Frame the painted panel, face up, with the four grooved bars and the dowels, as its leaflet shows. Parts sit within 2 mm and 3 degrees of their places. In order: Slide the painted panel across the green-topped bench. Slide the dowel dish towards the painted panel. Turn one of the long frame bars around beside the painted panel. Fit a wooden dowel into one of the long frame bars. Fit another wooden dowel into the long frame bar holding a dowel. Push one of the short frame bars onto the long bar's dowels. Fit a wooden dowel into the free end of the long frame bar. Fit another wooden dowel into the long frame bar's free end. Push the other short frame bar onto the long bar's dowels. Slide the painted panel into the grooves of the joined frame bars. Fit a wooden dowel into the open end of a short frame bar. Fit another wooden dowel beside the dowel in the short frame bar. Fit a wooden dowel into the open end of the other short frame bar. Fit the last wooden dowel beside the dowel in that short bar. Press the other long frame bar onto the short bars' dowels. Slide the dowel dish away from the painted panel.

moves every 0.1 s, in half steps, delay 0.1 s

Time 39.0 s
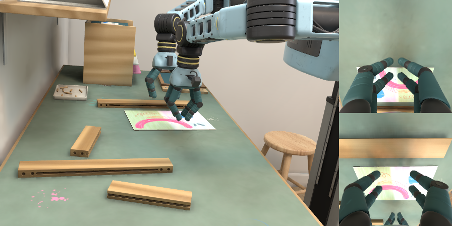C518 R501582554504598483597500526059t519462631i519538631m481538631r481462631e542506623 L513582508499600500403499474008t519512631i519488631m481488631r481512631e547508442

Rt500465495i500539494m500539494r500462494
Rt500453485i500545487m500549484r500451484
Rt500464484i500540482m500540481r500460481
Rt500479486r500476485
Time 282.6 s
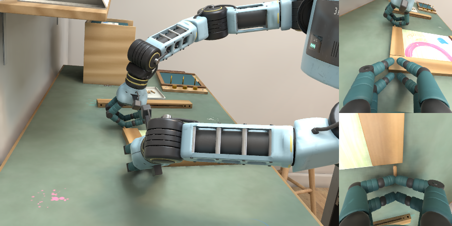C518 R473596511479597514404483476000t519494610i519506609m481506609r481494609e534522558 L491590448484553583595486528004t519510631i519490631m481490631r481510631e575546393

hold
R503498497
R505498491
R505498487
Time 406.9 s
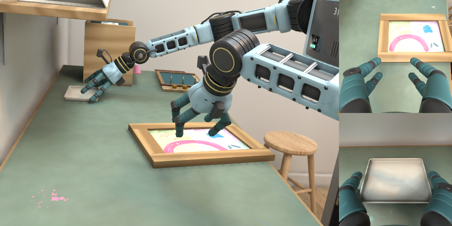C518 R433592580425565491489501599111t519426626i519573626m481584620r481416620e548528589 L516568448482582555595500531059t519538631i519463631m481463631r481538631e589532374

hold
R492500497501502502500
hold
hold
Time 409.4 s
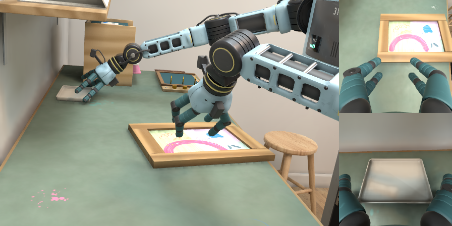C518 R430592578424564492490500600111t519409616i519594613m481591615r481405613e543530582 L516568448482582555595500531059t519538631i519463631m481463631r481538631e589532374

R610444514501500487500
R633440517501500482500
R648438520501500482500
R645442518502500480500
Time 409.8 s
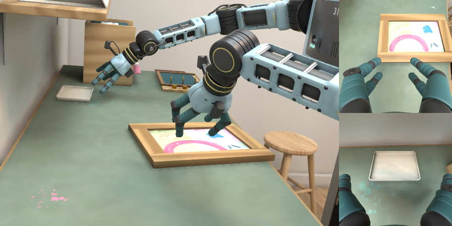C518 R442585580427568493490500600111t519409616i519594613m481591615r481405613e554521599 L517568448482582555595500531059t519538631i519463631m481463631r481538631e589532374

R633444517500500480500
R612448513501500482500
R589450510502498484500
R563458506501498487500
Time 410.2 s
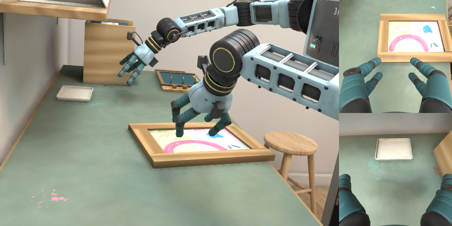C518 R465575583435575494491500600111t519409616i519594613m481591615r481405613e570514611 L517568448482582555595500531059t519538631i519463631m481463631r481538631e589532374

R538474503
hold
hold
hold
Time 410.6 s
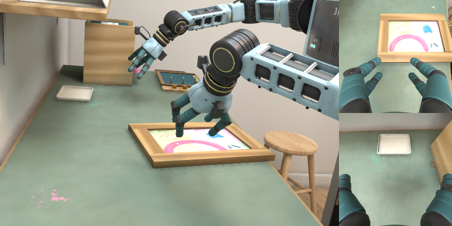C518 R471571584438578494490500599111t519409616i519594613m481591615r481405613e575512614 L517568448482582555595500531059t519538631i519463631m481463631r481538631e589532374

hold
hold
hold
R502496499
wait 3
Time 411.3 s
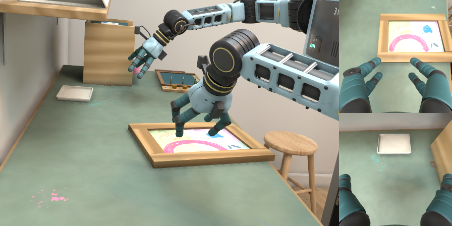C518 R471571584439579494490500599111t519409616i519594613m481591615r481405613e576512614 L517568448482582555595500531059t519538631i519463631m481463631r481538631e589532374

hold
hold
hold
hold
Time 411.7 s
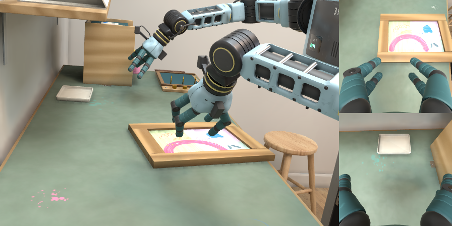C518 R471571584439579494490500599111t519409616i519594613m481591615r481405613e576512614 L517568448482582555595500531059t519538631i519463631m481463631r481538631e589532374

hold
hold
hold
hold
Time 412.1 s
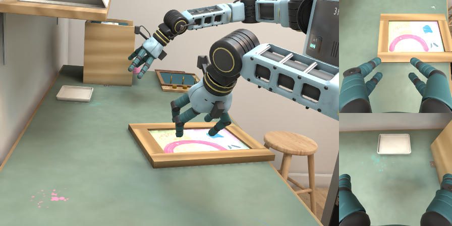C518 R471571584439579494490500599111t519409616i519594613m481591615r481405613e576512614 L517568448482582555595500531059t519538631i519463631m481463631r481538631e589532374

done
